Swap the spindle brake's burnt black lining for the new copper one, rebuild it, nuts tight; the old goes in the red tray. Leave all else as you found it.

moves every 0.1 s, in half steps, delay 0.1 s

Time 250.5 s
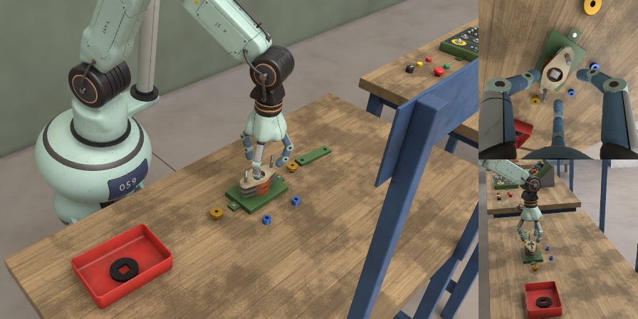C538 R522676468499600501568502427067t500459647i536521647m464521647e454572502

R525468492t500506500i495497500m505497500
R549480486500500500500t500512500i489494500m511494500
R568490479498500499500t500512500
R569498480t500513500i489494500m511494500
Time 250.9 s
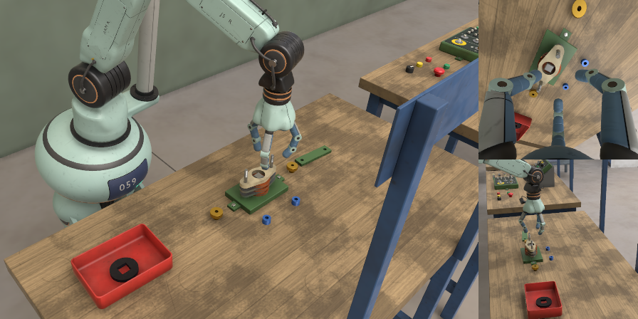C538 R528669466499600501568502427057t500464647i532518647m468518647e456573501

R560502482t500503499i497498499m504498499
R544512488498500499500t500507498i492495497m508495497
R532530490t500502499i498499499m502499499
R519554493t500506499i494496498m506496498
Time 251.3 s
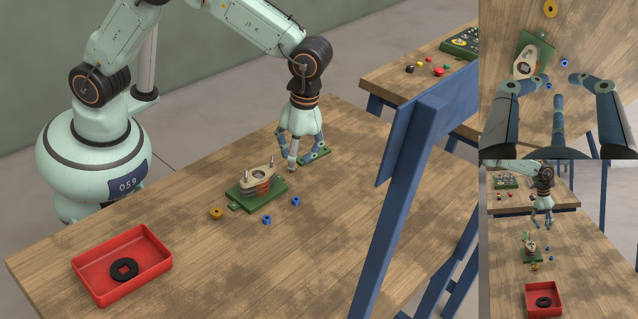C538 R541670462499600500568501427036t500474646i523513646m478513646e467580497

R512574495t500500501i500500501m500500501
R507580498t500501500i498499500m502499500
R501572498t500499501i501501502m499501502
R500552500t500503499i497498499m503498499
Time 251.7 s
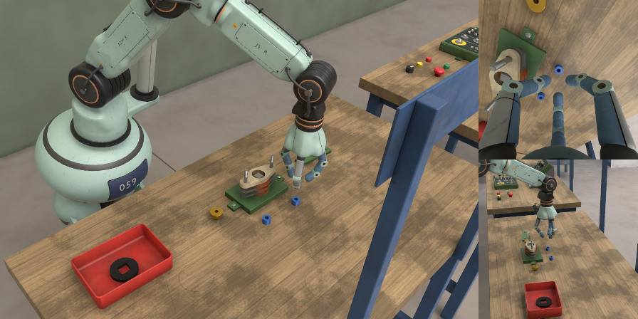C538 R544684461499600500568501427029t500478646i519511645m481511645e473585495

R499534502t500499501i502501501m498501501
R500516500i501500501m499500501
Rm498501501
hold
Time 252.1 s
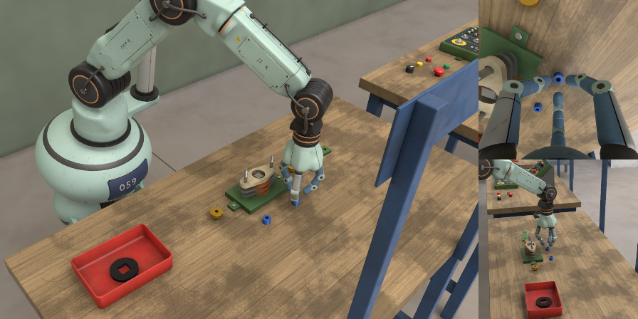C538 R544692461499600500568500427029t500478646i520511646m481511646e475588493

hold
R499514502498502499500
R499528502500502497500
R500528500
